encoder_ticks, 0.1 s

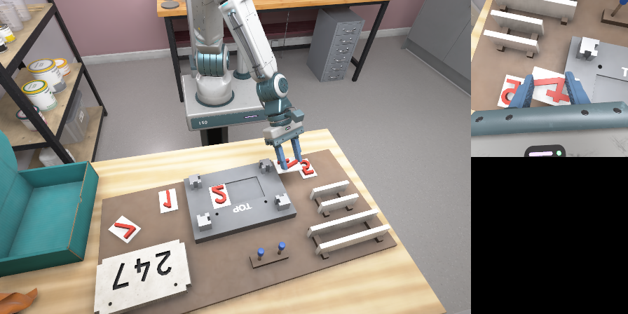R joints 16 20 42 134 66 -15 107, 510 168 121, 55 20 -81, 37 -93 3, 48. Torso joints 528. Base. Camera 953 -95 702, -64 13 -76, 20 98 0
2235,2277,2525,3570,2795,1882,3270,48,528,0,0,2048

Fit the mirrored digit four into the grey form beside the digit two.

2210,2271,2504,3573,2873,1819,3295,38,528,0,0,2048
